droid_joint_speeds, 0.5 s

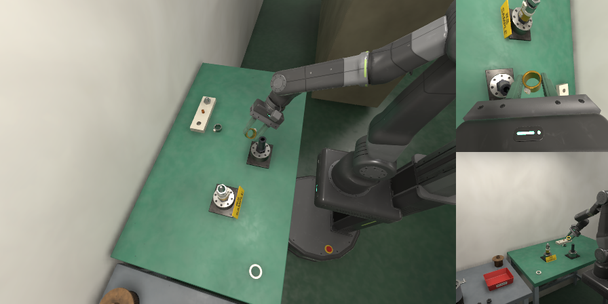R joints 8 14 105 41 43 52, 478 -8 1042, 45 39 -81, 88 -2 48, 38. Torso joints 466. Base. Camera 416 417 1683, 17 -45 -88, -96 -26 -6

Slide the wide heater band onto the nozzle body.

[0.41, -0.11, 0.28, 0.85, 0.00, 0.35, 0.74, 0.000, 0.000, 0.000, 0.000]
